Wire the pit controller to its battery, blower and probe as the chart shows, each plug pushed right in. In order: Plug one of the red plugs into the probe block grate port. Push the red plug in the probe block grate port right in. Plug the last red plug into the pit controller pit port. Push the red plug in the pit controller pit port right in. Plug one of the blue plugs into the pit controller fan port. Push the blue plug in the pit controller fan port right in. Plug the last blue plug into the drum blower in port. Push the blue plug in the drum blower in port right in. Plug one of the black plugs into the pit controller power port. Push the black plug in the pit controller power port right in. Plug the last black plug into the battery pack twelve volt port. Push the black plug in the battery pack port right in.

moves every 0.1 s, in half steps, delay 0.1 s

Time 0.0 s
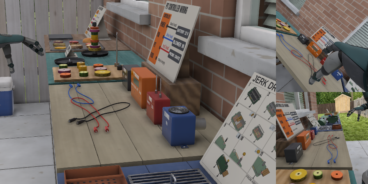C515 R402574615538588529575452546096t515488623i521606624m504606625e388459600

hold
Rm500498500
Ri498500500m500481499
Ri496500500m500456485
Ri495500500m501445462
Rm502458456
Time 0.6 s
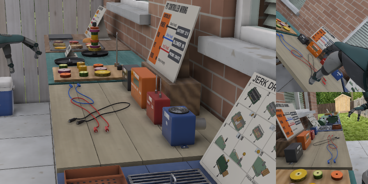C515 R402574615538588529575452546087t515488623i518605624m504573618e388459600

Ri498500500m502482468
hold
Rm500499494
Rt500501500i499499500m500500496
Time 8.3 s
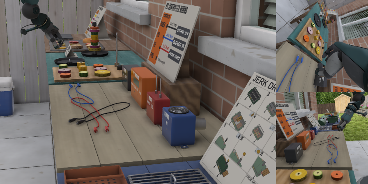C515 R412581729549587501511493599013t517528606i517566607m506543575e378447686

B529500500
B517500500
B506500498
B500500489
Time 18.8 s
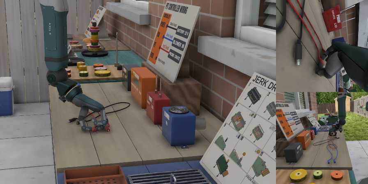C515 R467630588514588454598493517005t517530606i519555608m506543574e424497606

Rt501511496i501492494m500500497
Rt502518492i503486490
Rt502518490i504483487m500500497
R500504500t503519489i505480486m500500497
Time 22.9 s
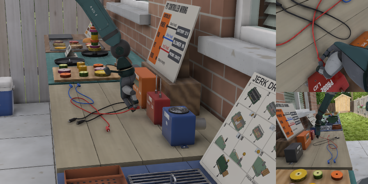C515 R501622624548570446480568570001t518534607i519554609m506545562e429497634

Rt500506496i502489493
R500500500i502489492
Rm500500501
hold
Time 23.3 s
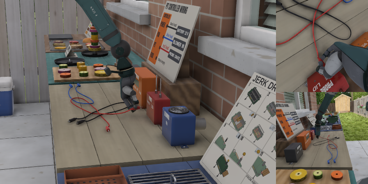C515 R501622624548570447479568570001t518534607i519554609m506545561e429497634

hold
R502500500500502502500
R511500502502510512500
R519500503504518522500
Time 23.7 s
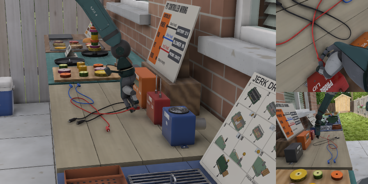C515 R501622624547570447479568570001t518534607i521554609m506545562e429497634

R519500503503514516500
R515500504501506506500
R511500504
R509500503
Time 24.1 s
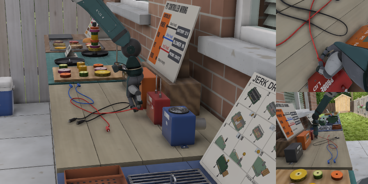C515 R505622625535575444479564574001t518534607i521554609m506545562e430504635

R506500501
R506500501
R506500501
R506500501
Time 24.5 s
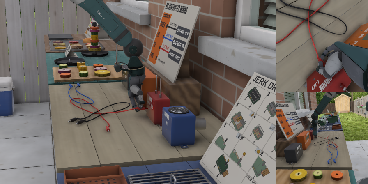C515 R506622625535575444479564574001t518534607i521554609m506545562e430506635

Rt500508495i500488492
Rt500510494i501486490
R504498501t500512493i501485489
Rt501514492i503483488
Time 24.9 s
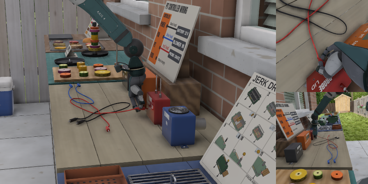C515 R506622625535576444479564574001t518534606i520554609m506545562e430507635

Rt501516491i504481486
Rt502517489i505480484
hold
R506496499i505480484
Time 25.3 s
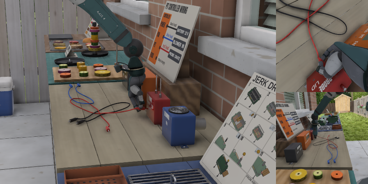C515 R506623625535576444478564574001t518534607i519555609m506545562e430507635

R504494499
R504492499
R500494500t501515491i505482486
R502494498t500511493i503485489m500500499
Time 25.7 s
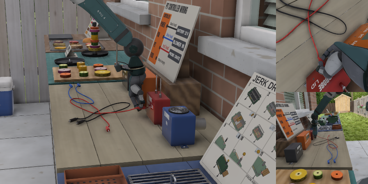C515 R506622625535575444479564574001t518534606i519554609m506545562e430506635

hold
R502500500t501513492i504483487m500499500
R502504500t501515491i504481485m500500501
R502506500t501512493i503483487
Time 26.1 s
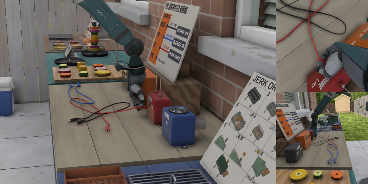C515 R507621625535575444479564574001t518534606i519555609m506545562e430506635

R502506502t501508495i503486490m500501499
Rt500506497i502488492m500500499
R503502504t500507496i503487491
Rt500510495i503486490m500500501
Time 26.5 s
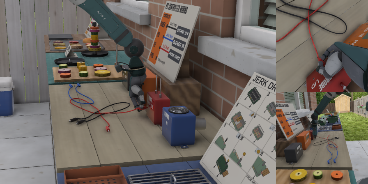C515 R507622625535575444479564574001t518534606i519554609m506546562e430507635

Rt500512493i503484488
Rt500514491i504482486
Rt501516490i505481485
Rt501517489i505480484
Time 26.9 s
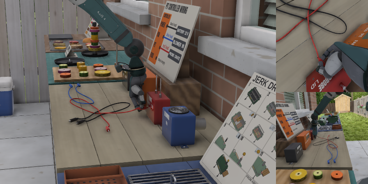C515 R507622625535575444479564574001t518534607i519554609m506545562e430507635

R500498500
R500498502
R504498501
R509498503
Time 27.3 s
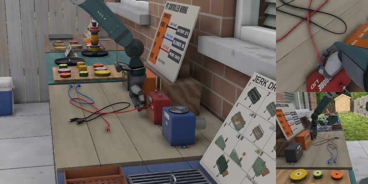C515 R507622625535575444479564574001t518534606i519554609m506546562e430507635

R511498502
R511498504
hold
hold
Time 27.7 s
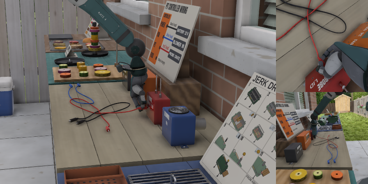C515 R508622626535576444479564574001t518534606i519554609m506546562e430509635

hold
hold
hold
hold
hold
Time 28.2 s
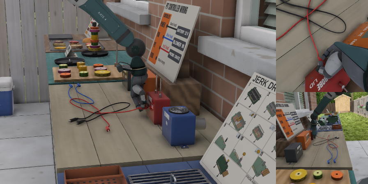C515 R508622626535575444479564574001t519534606i519554608m506546562e430509635

R502498500t500510495i503488492
R500498500500500500500t500501500i500498500
R500500500t500498500i500502500
R500500500t500495501i500504500
R495500495500502500500t500495499i500504499
